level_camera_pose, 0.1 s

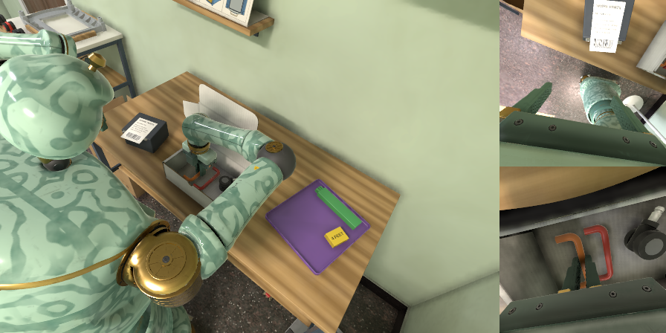R -93 754 588, 1 100 0, 79 0 -61, 10. L -419 569 613, 0 100 0, 87 0 -49, 110. Base. Camera 779, 8 77 64, 99 -11 0
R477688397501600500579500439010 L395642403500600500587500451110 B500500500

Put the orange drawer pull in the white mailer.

R477690397501600500579500439000
